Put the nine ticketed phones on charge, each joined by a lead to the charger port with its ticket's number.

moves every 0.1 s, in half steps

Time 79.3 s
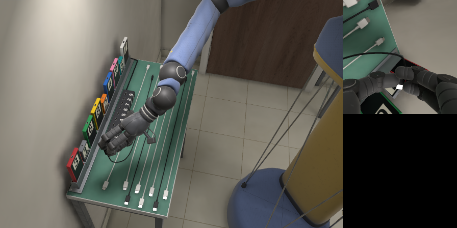C553 R455737389432562461464426443000t500488659i515501657m485517663e550683534

R510498483540456513500
R510498483540456513500
R510498483540454513500
R510496481540454513500
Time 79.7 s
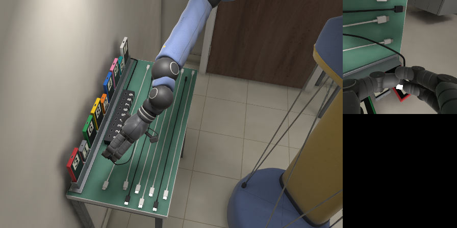C553 R457737386438567459494444417000t500488659i515501657m485517663e541676533

R510496481540456515500
R510498483536458515500
R507498489524474511500
R504496497508490503500
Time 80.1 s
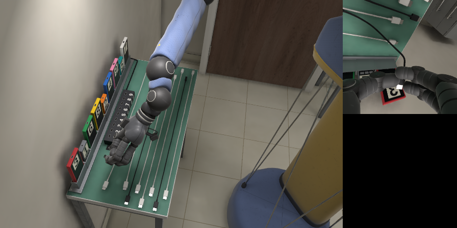C553 R458737383441571460518464409000t500488659i515501657m485517663e534671530

R504496499t500506497
Rt500504498i500501501m500489494
Rt500503498i500502501m500490494
Rm500490495
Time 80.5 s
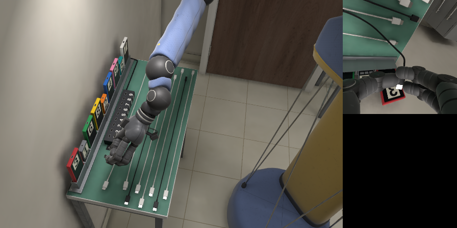C553 R458737383442571460518463409000t500487659i515503658m485516663e534671530

R503496496507490505500
R505498491522474515500
R507498489531462524500
R508498487536456526500t500505497e471468494
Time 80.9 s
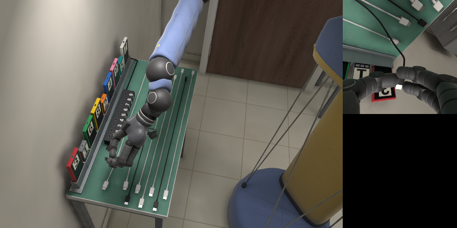C553 R459738382442571460539482410000t500487659i515503658m485516663e531668529

R508498487536456526500t500506497i500499500e471466494
R508498487536456526500t500507496m500490494
R511498489536456526500i500498499m500489494
R509498489536456526500t500508496m500488494
